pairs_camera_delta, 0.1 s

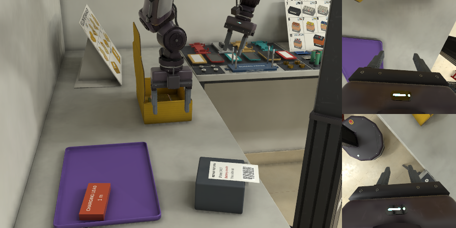R 239 -249 1594, -28 92 27, -84 -37 40, 49. L 0 -15 1178, -1 91 41, 99 -6 15, 81. Base. Camera 594, 0 -91 -42

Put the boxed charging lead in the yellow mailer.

R: position x=+0 y=+0 z=+0 | L: position x=-34 y=+27 z=-58 rotation rx=+0.0 ry=+1.9 rz=+0.9 | base forward=+0 left=+0 turn_left=+0.0
